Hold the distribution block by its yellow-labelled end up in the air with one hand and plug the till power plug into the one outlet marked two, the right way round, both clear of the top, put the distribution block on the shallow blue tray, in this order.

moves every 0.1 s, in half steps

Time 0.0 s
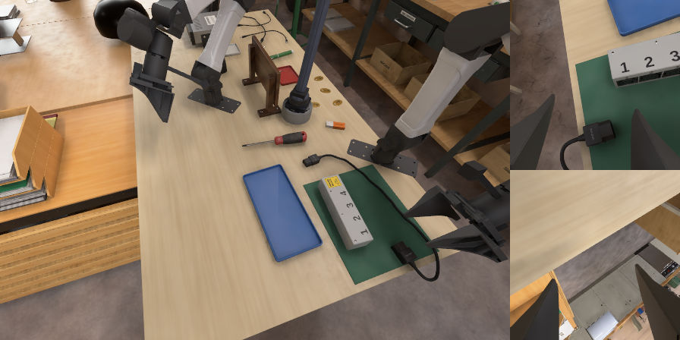C555 R434611368468566432546448428075 L578612290433570475505538592075

hold
R506504500501496502500 L500502500499502498500
R519508501503492503500 L500504500501504498500
R541512497506480509500 L501504498500508494500
R568514490510468514500 L501504498499510490497
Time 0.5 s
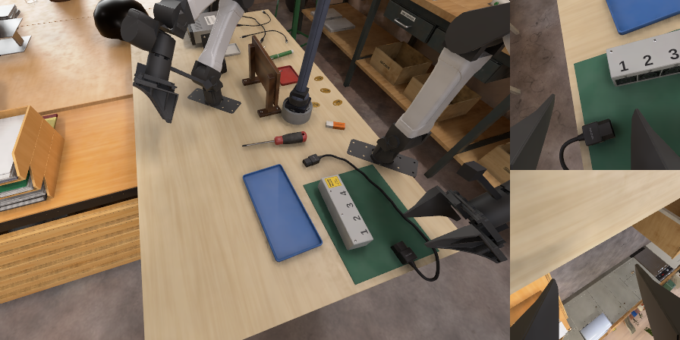C555 R437611368470566431550450430075 L577613290433570476507538592075

R588512481513456519500 L503504497498516486500
R602508471514450521500 L503506497497520482500
R612506468514446523500 L504508499496524476500
R617500466513446524500 L504506499495526474496
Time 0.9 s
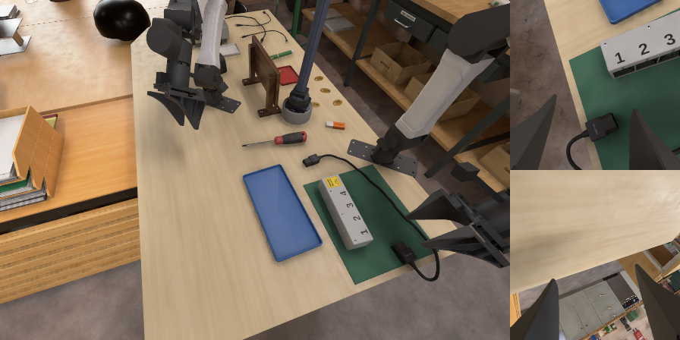C555 R456613362483569430575463445075 L578613290439577482522538590068

R621496463509446525500 L504506499496530470500
R627498464508448523500 L506506498496532468497
R631502463508450521500 L506506500495534466500
R631502465508452521500 L506504500496534468500
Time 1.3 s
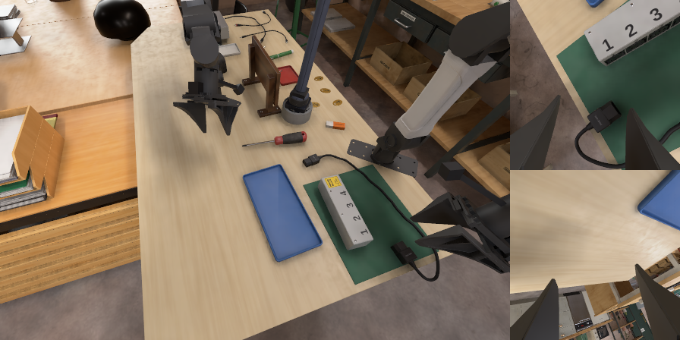C555 R477614357495572431592477469075 L578614290451586490544535583065

R630502467507456519500 L504504501496534468500
R628502468507458517500 L504504499494534469495
R626504468507462517500 L506506498494534469500
R626506468507464517500 L507508496495534466497
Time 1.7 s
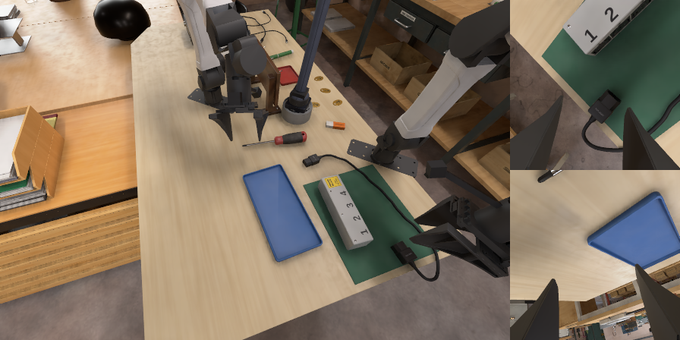C555 R498615352504576435599487491075 L579615290466594495564528571057

R626510468507466517500 L507512494493536465500
R627516470509468516500 L508516490490538463500
R625520471509470516500 L510522489493538465500
R621524472506474515500 L510526489495534466497
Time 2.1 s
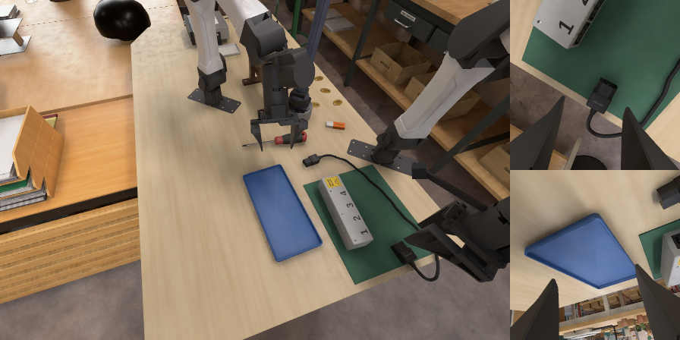C555 R519618346510579439599495509075 L580618289484599496582515555054

R617524473506476513500 L509532494496530470500
R617526473505480511500 L509534494497528474500
R609526473505482511500 L509534495496524478500
R597526476503484510500 L508534500499520482500
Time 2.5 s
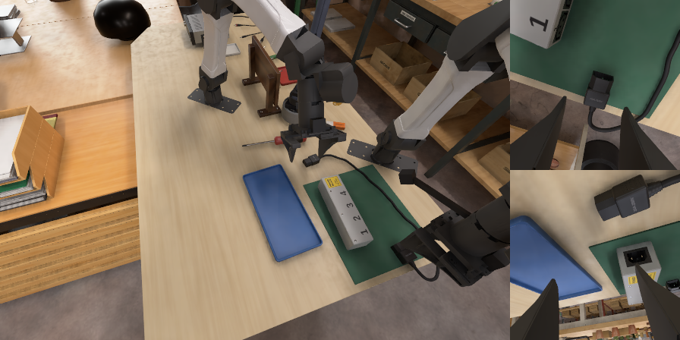C555 R536621342512581442598499519075 L582622288497600495590505542054

R576522482502488508500 L507528502501514487500
R551518488502492506500 L504522501502510491500
R529514494 L504516501
L502512501501504496500
